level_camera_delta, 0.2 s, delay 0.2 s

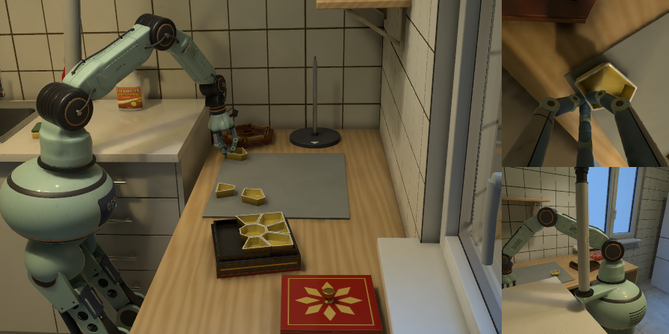R -122 843 2186, 15 99 -2, 41 -8 -91, 0, tips 0 -7 146, 9 5 146, -6 3 146. Base. Camera 876, -1 38 92, 100 4 0

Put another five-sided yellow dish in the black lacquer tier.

R500480500500500500509t500515492i479488485m519489486
